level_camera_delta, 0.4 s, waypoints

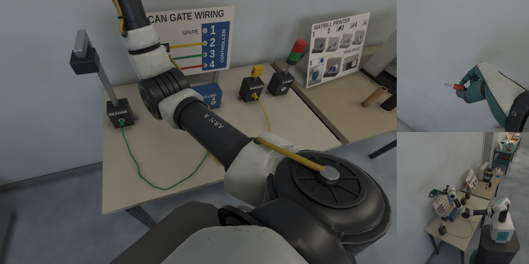R -308 15 565, -97 24 4, -2 -25 97, 4, tips 16 33 125, 16 59 126, 6 45 63, -10 43 56, -22 42 51. Base. Head -40 52. Camera 612, 3 81 59, 100 -3 0

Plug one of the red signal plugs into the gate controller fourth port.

R490420498506502514496t501511497i502489496m500500500r500500500l501500500 B500500500 E500500
